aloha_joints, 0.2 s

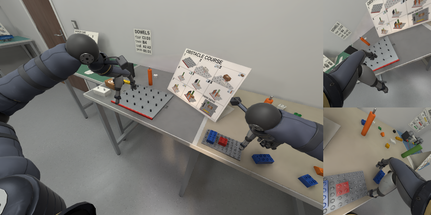R joints 82 39 -81 114 53 -115 116, 517 -194 68, 0 1 -100, 63 -77 0, 82, tips 15 -2 124, 24 96 125, 7 95 125, -10 40 66, -21 39 60. L joints 87 77 -60 122 78 -87 43, 471 330 203, 0 0 -100, -100 0 0, 96, tips 15 12 123, 23 -106 124, 6 -106 125, -10 -40 67, -21 -39 60. Torso joints 627. Base. Head 22 40. Camera 129 32 487, 71 29 -64, 37 -93 0
[1.516, 1.338, -1.041, 2.127, 1.361, -1.518, 0.754, 1.00, 0.015, 0.012, 0.123, 0.023, -0.106, 0.124, 0.006, -0.106, 0.125, -0.010, -0.040, 0.067, -0.021, -0.039, 0.060, 1.436, 0.676, -1.419, 1.988, 0.929, -2.009, 2.029, 0.86, 0.015, -0.002, 0.124, 0.024, 0.096, 0.125, 0.007, 0.095, 0.125, -0.010, 0.040, 0.066, -0.021, 0.039, 0.060, 0.627, 0.000, 0.000, 0.000, 0.384, 0.698]

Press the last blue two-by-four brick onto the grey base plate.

[1.516, 1.339, -1.041, 2.126, 1.362, -1.518, 0.753, 1.00, 0.015, 0.012, 0.123, 0.023, -0.106, 0.124, 0.006, -0.106, 0.125, -0.010, -0.040, 0.067, -0.021, -0.039, 0.060, 1.542, 0.741, -1.539, 1.966, 1.049, -2.008, 2.206, 0.86, 0.015, -0.002, 0.124, 0.024, 0.096, 0.125, 0.007, 0.096, 0.125, -0.010, 0.040, 0.066, -0.021, 0.039, 0.060, 0.627, 0.000, 0.000, 0.000, 0.383, 0.698]
